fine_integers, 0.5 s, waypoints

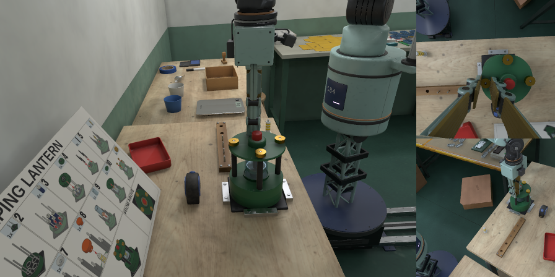R 738 396 180, 0 0 -100, 49 87 0, 23. Base. Camera 1049 998 525, -26 -83 -49, -94 33 -6
73760,39587,18029,-7993,-30377,23,2292,0,0,0

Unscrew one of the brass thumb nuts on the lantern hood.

73757,39582,18025,-2267,-31332,23,3792,3,-4,0
